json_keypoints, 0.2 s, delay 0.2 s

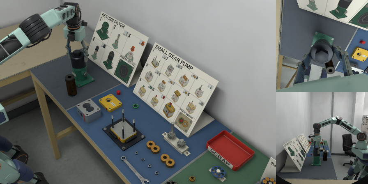R 576 47 153, 0 2 -100, 52 -86 -1, 81. Base. Camera -114 -1197 1080, 51 56 -65, 74 -67 0
{"arm": {"points": [576.0, 45.5, 273.4, 550.2, 90.8, 154.0, 602.6, 4.0, 152.8]}, "base": [0.0, 0.0, 0.000]}

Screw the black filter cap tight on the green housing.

{"arm": {"points": [576.2, 44.9, 272.4, 565.3, 91.8, 153.4, 587.6, 3.0, 151.5]}}
